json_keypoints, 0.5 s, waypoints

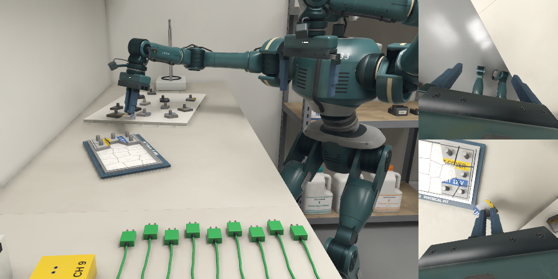R 530 -488 84, 28 0 -96, 2 -100 0, 11. L 480 129 226, 0 0 -100, 0 -100 0, 110. Base. Camera 1292 534 391, -72 -62 -31, -66 75 0
{"right": {"points": [496.3, -487.8, 199.2, 529.3, -472.2, 83.9, 530.0, -503.2, 84.0]}, "left": {"points": [480.3, 129.0, 345.8, 480.5, 64.1, 225.7, 480.5, 194.1, 225.8]}, "base": [0.0, 0.0, 0.000]}

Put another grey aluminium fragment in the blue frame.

{"right": {"points": [603.0, -429.5, 189.0, 627.0, -404.9, 73.6, 637.2, -422.2, 73.8]}, "left": {"points": [480.5, 129.2, 345.7, 480.6, 64.2, 225.7, 480.5, 194.2, 225.7]}, "base": [-0.2, 0.1, 0.000]}
